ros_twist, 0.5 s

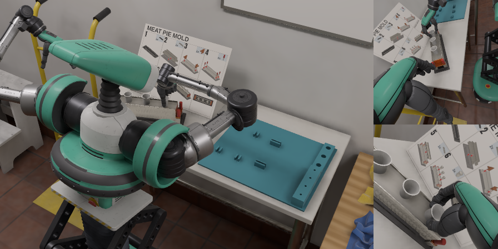R 452 109 95, 5 -1 -100, 80 60 3, 25, tips 15 25 125, 24 64 125, 6 65 126, -10 42 57, -22 41 52. L 245 461 229, -19 -15 -97, -62 78 0, 96, tips 15 12 123, 21 -106 124, 4 -106 125, -13 -107 122, -28 -104 102. Base. Camera -648 -762 1105, 64 44 -63, 58 -82 2

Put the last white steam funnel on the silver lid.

right_twist: {linear: {x: 0.000, y: 0.000, z: 0.000}, angular: {x: 0.00, y: 0.00, z: 0.00}}
right_gripper: {position: 0.039}
right_thumb: {thumb_x: 0.002, thumb_y: -0.009, thumb_z: 0.000}
right_index: {index_x: 0.000, index_y: 0.016, index_z: 0.000}
right_middle: {middle_x: 0.000, middle_y: 0.015, middle_z: 0.000}
right_ring: {ring_x: 0.000, ring_y: -0.002, ring_z: 0.009}
right_little: {little_x: 0.000, little_y: -0.002, little_z: 0.010}
left_twist: {linear: {x: 0.000, y: 0.000, z: 0.000}, angular: {x: 0.00, y: 0.00, z: 0.00}}
left_gripper: {position: 0.096}
left_thumb: {thumb_x: 0.000, thumb_y: 0.000, thumb_z: 0.000}
left_index: {index_x: 0.000, index_y: 0.000, index_z: 0.000}
left_middle: {middle_x: 0.000, middle_y: 0.000, middle_z: 0.000}
left_ring: {ring_x: 0.000, ring_y: 0.000, ring_z: 0.000}
left_little: {little_x: 0.000, little_y: 0.000, little_z: 0.000}
cmd_vel: {linear: {x: 0.000, y: 0.000}, angular: {z: 0.000}}
